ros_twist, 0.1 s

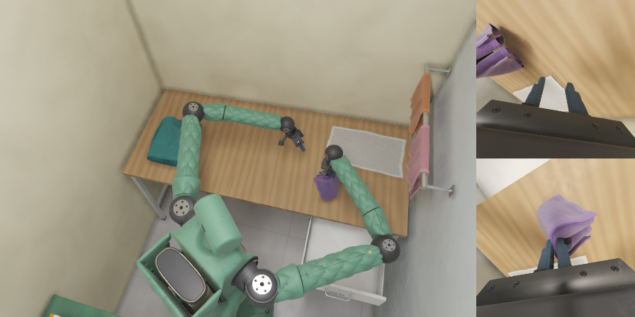R 798 -62 1002, 3 -8 -100, -34 94 -9, 8. L 835 183 991, 22 -37 -90, 41 87 -26, 41. Base. Camera -103 -501 2698, 31 44 -84, 72 -69 -10

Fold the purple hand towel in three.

right_twist: {linear: {x: 0.000, y: 0.000, z: 0.000}, angular: {x: 0.00, y: 0.00, z: 0.00}}
right_gripper: {position: 0.004}
left_twist: {linear: {x: -0.061, y: -0.056, z: 0.004}, angular: {x: -0.04, y: -0.35, z: -0.50}}
left_gripper: {position: 0.041}
cmd_vel: {linear: {x: 0.000, y: 0.000}, angular: {z: 0.00}}
